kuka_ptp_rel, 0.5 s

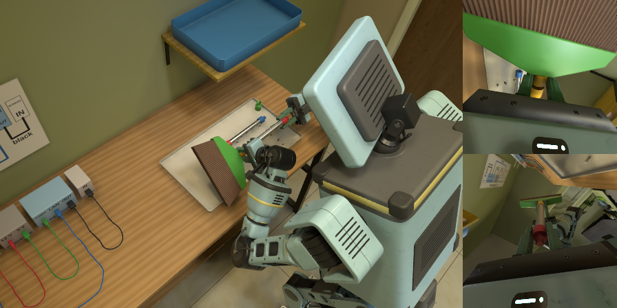R joints 41 17 -2 91 107 -86 -123, 482 -135 163, 2 100 1, -65 2 -76, 26. L joints 51 12 -47 128 -8 -104 135, 484 82 162, 75 0 -66, 66 0 75, 26. Torso joints 426. Base. Camera -15 726 1285, 38 -45 -81, -71 -71 6

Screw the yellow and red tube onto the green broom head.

R: PTP_REL {A1 0.78, A2 5.75, A3 -6.60, A4 -0.36, A5 6.09, A6 5.73, A7 60.80}
R: GRIP(23.1)
L: PTP_REL {A1 -0.07, A2 0.03, A3 -0.01, A4 -0.04, A5 -0.01, A6 0.08, A7 0.03}
L: GRIP(0.0)
